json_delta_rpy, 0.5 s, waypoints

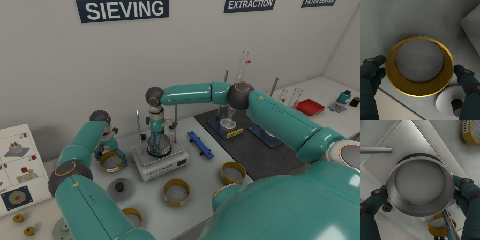R 564 20 120, -3 -2 -100, -77 64 1, 97, tips 0 -58 146, 12 57 147, -12 57 147. L 639 221 36, 0 -1 -100, -72 -70 0, 115, tips 0 67 146, 12 -65 147, -12 -65 147. Base. Camera 12 249 729, 67 -40 -63, -49 -87 4

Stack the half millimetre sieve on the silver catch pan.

{"right": {"position": {"x": 0.0, "y": 0.0, "z": -2.0}, "rotation": {"roll": 0.2, "pitch": 0.0, "yaw": 0.0}, "grip": 0.67, "thumb": {"thumb_x": 0.0, "thumb_y": -1.2, "thumb_z": 0.0}, "index": {"index_x": 0.0, "index_y": 1.0, "index_z": -0.1}, "middle": {"middle_x": 0.0, "middle_y": 1.0, "middle_z": 0.0}}, "left": {"position": {"x": -0.1, "y": 0.0, "z": 0.0}, "rotation": {"roll": 0.5, "pitch": 0.1, "yaw": 0.0}, "grip": 0.72, "thumb": {"thumb_x": 0.0, "thumb_y": -13.0, "thumb_z": 0.0}, "index": {"index_x": 0.0, "index_y": 11.0, "index_z": 0.0}, "middle": {"middle_x": 0.0, "middle_y": 11.0, "middle_z": 0.0}}, "base": {"forward": -0.4, "left": -0.5, "turn_left": 0.0}}
